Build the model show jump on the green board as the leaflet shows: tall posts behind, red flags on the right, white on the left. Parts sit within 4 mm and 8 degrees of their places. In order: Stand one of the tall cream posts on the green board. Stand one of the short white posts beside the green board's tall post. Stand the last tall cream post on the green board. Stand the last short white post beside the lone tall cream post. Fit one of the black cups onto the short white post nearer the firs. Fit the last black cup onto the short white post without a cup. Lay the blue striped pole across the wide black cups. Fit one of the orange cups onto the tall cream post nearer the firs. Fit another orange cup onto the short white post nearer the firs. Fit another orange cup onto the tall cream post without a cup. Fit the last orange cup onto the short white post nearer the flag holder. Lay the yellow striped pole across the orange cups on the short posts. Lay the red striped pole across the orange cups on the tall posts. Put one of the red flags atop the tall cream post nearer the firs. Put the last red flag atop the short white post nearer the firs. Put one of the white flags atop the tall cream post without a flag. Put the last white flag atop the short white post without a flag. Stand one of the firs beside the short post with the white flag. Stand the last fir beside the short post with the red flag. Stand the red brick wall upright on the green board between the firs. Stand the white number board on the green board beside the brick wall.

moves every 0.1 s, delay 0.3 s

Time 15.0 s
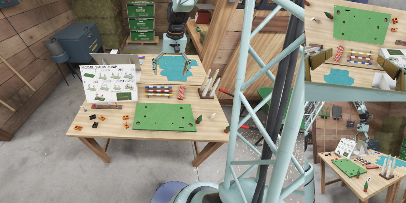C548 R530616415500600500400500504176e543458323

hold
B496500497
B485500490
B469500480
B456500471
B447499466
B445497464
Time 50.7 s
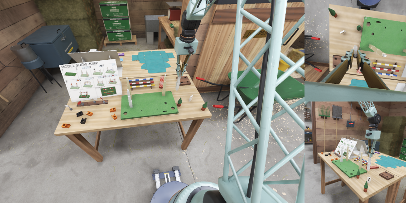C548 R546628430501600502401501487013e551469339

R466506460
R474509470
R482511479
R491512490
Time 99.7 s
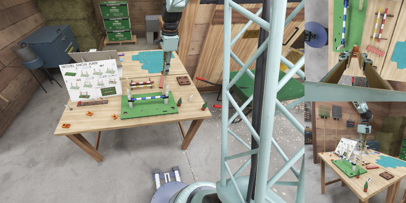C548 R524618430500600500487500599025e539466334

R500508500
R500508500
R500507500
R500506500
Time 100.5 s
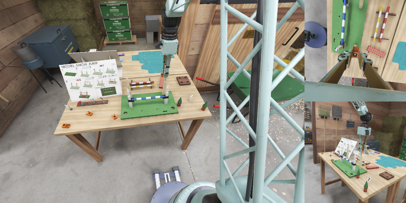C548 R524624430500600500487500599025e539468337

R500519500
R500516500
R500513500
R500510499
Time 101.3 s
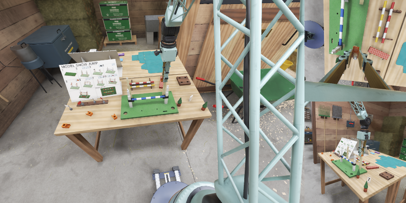C548 R524635430500600500487500599025e538472342

hold
R500502499500500500516
hold
hold
hold
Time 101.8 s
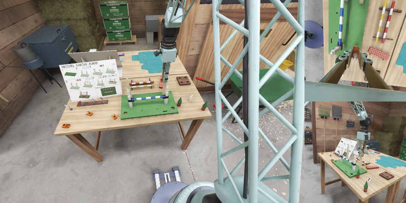C548 R524635430500600500487500599025e538472342

hold
hold
R500495501
R500488501
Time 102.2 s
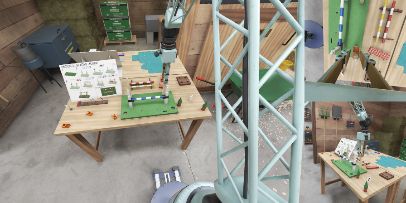C548 R524636430500600500487500599041e538473343

R499478499500499500500
R497470498500498500500
R492465494500495500500
R484465489499491500500
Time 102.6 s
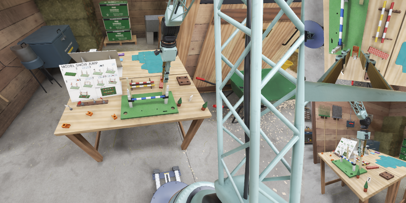C548 R524630429500600501486499599041e538470340

R476472479499486500500
R469484469499482500500
R466496460499478500500
R467505457499476500500
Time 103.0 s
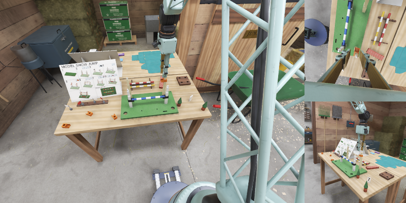C548 R518617425500600501474499596041e536464330

R470510458499475500500
R472514458499474500500
R471516461499473501500
R471518463498472501500
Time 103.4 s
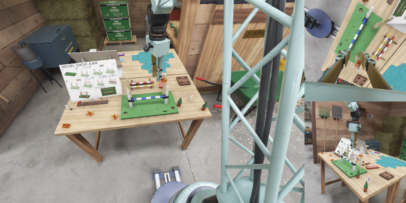C548 R503619405501600501439500579041e530458320

R469520467498472501500
R467522471498472501500
R465523476499472501500
R462524481499472501500
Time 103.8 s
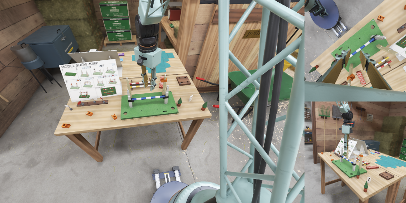C548 R490626390501600501413500549041e523456314

R459525486499473501500
R458525490499473501500
R457526493499473501500
R457526495499473501500
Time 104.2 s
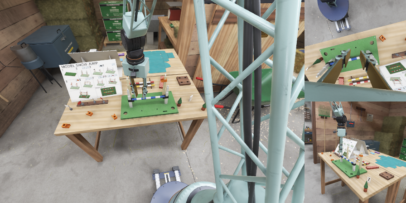C548 R476635383501600501401501515041e512460316

R455528497499473502500
R454529497500474502500
R454531497500476502500
R453533494500477502500
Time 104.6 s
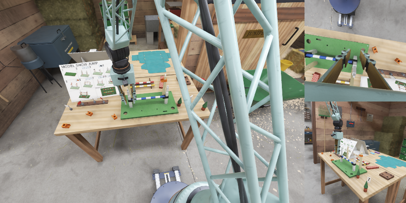C548 R456648381502600500405502470041e498468321

R456534493500480502500
R462533490500484502500
R471530490501489502500
R481524493
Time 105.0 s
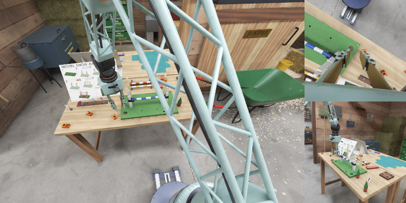C548 R437661378502600499419501441041e482480326

R490514496
hold
R499501500500500502500
hold
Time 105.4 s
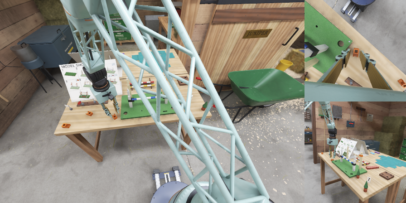C548 R430670375501600500423501436041e473487327

hold
R500500500
R500503500500500500495
R500510500
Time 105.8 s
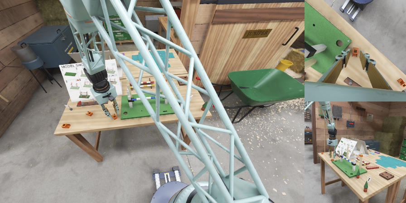C548 R430670375500600500423500436041e473487327

R500516500500499500500
R500518500
R500516500
R500513500
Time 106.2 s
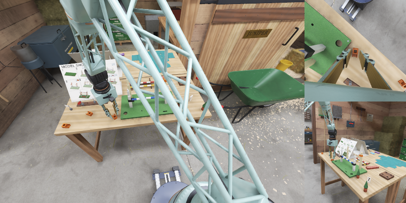C548 R430674375500600500424500435036e472489329

R500508500500500500480
hold
R500501500
hold
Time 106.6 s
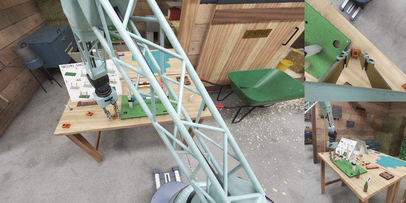C548 R430679375500600500424500435036e470493331

hold
hold
R500496500
R500489500
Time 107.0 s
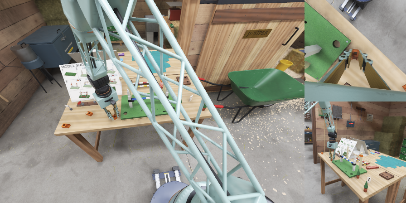C548 R430679375500600500424500435025e470493331

R503479500
R509469502500498500500
R520462504499495500500
R532459504499492500500
R543460502499489500500
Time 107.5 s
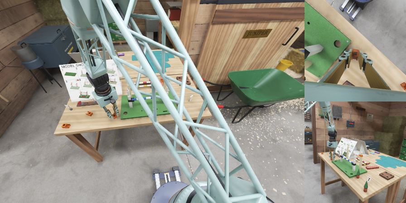C548 R431673375500600501424500435025e474487328

R549463498499487499500
R551468495499486498500
R552471493499485498500
R553473493499484498500
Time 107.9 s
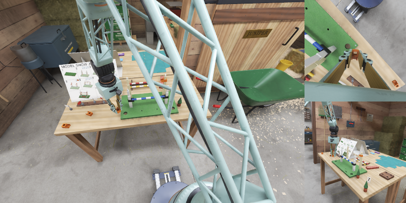C548 R445657376498600501434499425025e490473323

R555474494499483498500
R554476499499482497500
R554476506499482497500
R552477515499483497500
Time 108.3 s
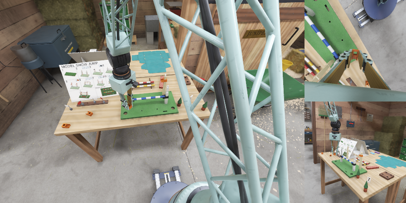C548 R467644374498600501452499412025e507461315

R550479524500483498500
R547481532500483498500
R544482537500484498500
R542483541501485497500
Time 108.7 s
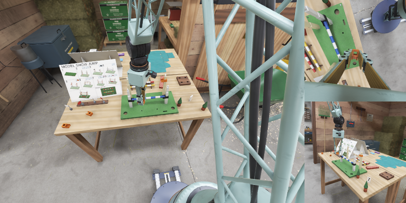C548 R492633379498600500480499402025e522455312

R542484543501486498500
R542486541501488498500
R542489536501490498500
R537495527502493498500
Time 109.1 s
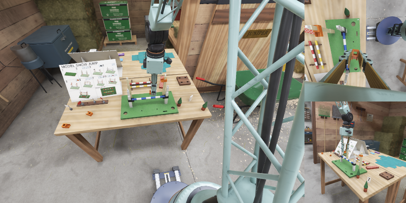C548 R510625395498600499502499400025e533456317

R529500518502496498500
R519506510
R508510505
R502510502
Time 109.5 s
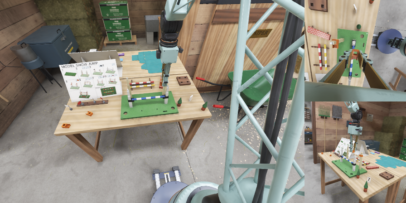C548 R524622406499600499513499401025e540458322

hold
hold
hold
R499502500
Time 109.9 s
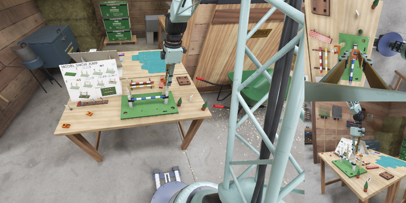C548 R528625408500600500514500401025e541459324

R499503500
R499506500
R500508500
R500508500
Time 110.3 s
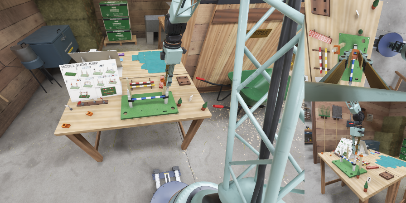C548 R527626407500600500514500401025e540459324

R500507500
R500506500
R500507500
R500507500
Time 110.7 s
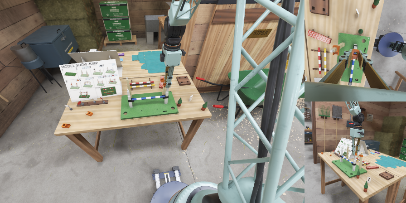C548 R527629407500600500514500401025e540460326

R500508500
R500512500
R500516500
R500518500
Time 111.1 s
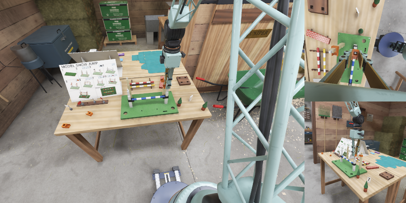C548 R527632407500600500514500401025e540462328

R500517500
R500513500
R500510500
R500507500
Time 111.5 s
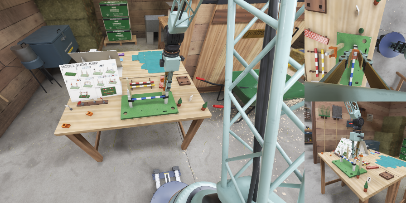C548 R527639407500600499514499401025e539465332

R500506500
hold
R500502500
hold
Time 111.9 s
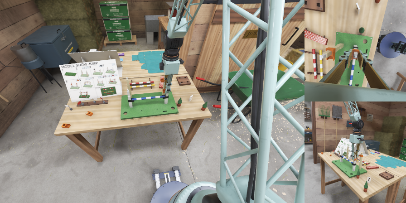C548 R527643407500600500514500401025e539466335

hold
R500502500500500500516
hold
hold
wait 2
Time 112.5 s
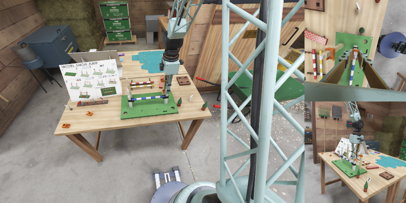C548 R527643407500600500514500401027e539466335

hold
R500495500
R500488500
R497479500
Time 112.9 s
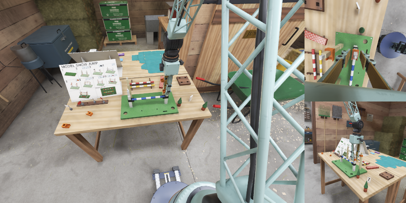C548 R527643407500600500514500401041e539466335

R493475499
R482475495500501500500
R467479490500502500500
R452486484500503500500
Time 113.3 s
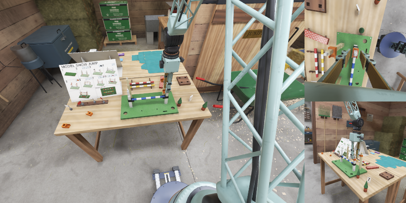C548 R525634407500600500513500401041e539463330

R445494478499504500500
R443499473499505501500
R443503470499505501500
R444506469499506501500
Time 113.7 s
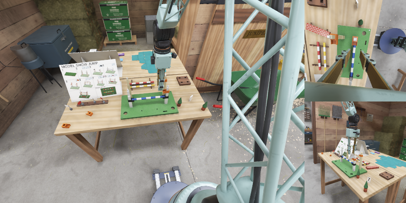C548 R508629401501600501509501400041e530459322

R444508469499506502500
R444510471499506502503
R444511473499507502500
R441513478499507502500
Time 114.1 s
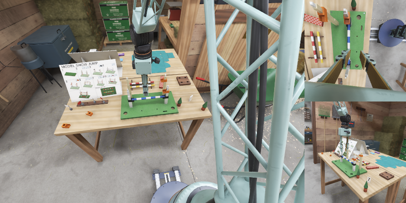C548 R481632387502600501499501400041e517459316

R440515482499507502500
R439515488499507502500
R438517493499508502500
R437517499499508503500
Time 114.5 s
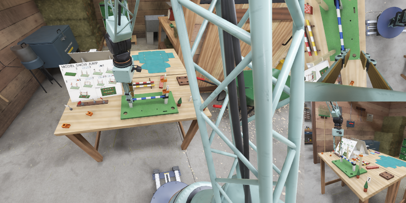C548 R457637378502600501489501401044e502462314

R438519505499507503503
R439519508500507503500
R439521510500507502500
R439521511500506502500
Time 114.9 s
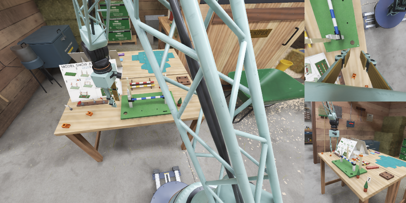C548 R431644378502600500478500402047e486472317

R439523512501506503500
R440525510501506503500
R442527507501505503500
R445531504501504502500
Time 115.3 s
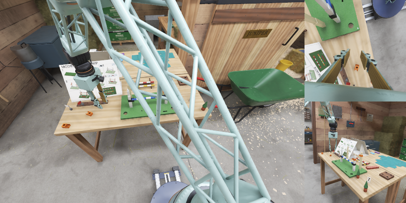C548 R409651381502600499470500405047e469486322

R453532500502503502500
R465529499502502503500
R479524499
R491516500
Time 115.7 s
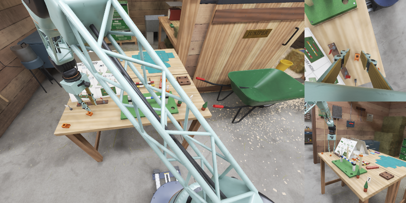C548 R386663383503600499464500407047e453502325

hold
R500502501
hold
hold
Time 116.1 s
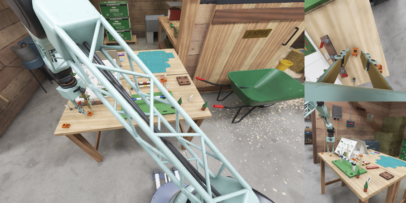C548 R380670382501600500463500407047e449508326

hold
R500507500
R500514500
R500519500
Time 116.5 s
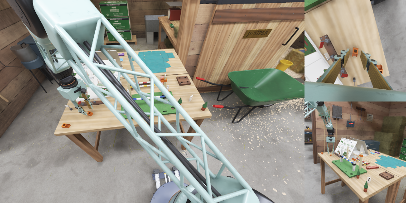C548 R380670383500600500463500407047e449508326

R500518500
R500515500
R500510500500500500469
R500505500
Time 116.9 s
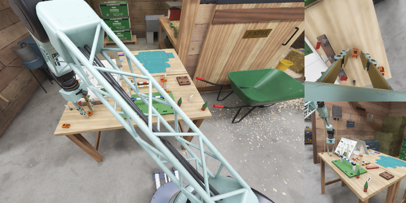C548 R380677383500600500463500407047e447512328

R500502500
hold
hold
hold
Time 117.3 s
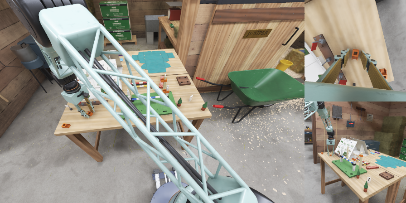C548 R380679383500600500463500407036e446514328

R500499500
R500493500
R500484500500501500500
R502472500500504500500
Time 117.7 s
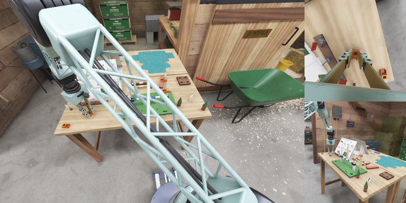C548 R380679382500600500463500407025e446513328

R504464502500509500500
R509457505499517500500
R514456507499523499500
R518458508499526499500
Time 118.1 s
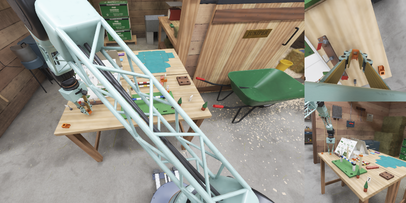C548 R381669383499600501457500410025e450507326

R520462509499528499500
R522467511499529499500
R523470512499529499500
R523473512500529499500
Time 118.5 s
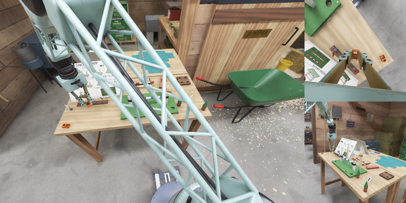C548 R389650387499600500424500435025e459495324

R524476513500530499500
R524477512500530499500
R525479512499529499500
R525480513500529499500
